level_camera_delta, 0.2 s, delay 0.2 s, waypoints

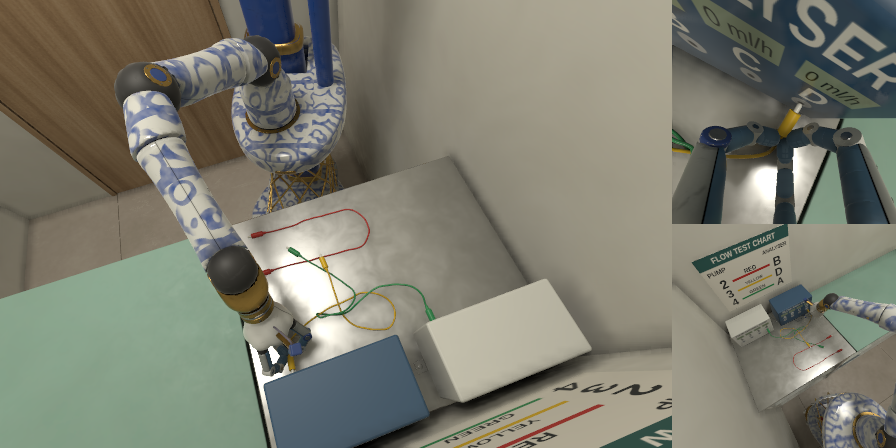R -127 700 41, 21 87 -44, -94 6 -33, 2, tips 0 -14 133, 9 6 133, -1 2 133. Base. Camera 731, -4 90 43, 100 4 0

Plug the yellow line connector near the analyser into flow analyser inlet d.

R502499496500502499498t500510494i488493491m511492490
